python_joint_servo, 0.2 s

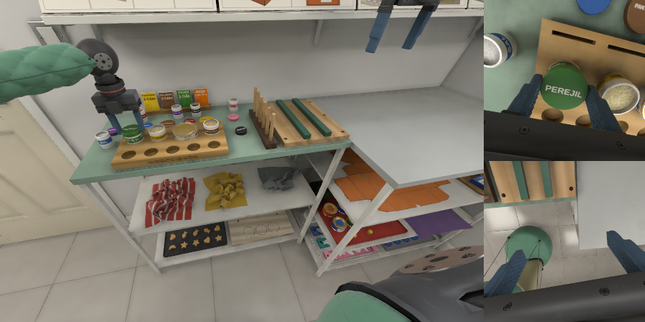R joints 16 119 5 115 124 -96 24, 505 -542 309, 0 0 -100, 0 -100 0, 110. L joints 101 41 -93 105 99 -92 56, 755 137 69, 0 0 -100, -14 -99 0, 59. Torso joints 481. Base. Camera 138 -31 398, 70 -25 -67, -34 -94 0
right.servo_j([0.279, 2.070, 0.084, 2.011, 2.172, -1.683, 0.426])
right.gripper.move(0.110)
left.servo_j([1.761, 0.718, -1.626, 1.833, 1.724, -1.598, 0.978])
left.gripper.move(0.059)
torso.move(0.481)
base.move(0.000, 0.000, 0.000)

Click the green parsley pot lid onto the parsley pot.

left.servo_j([1.762, 0.719, -1.626, 1.834, 1.724, -1.599, 0.978])
left.gripper.move(0.074)
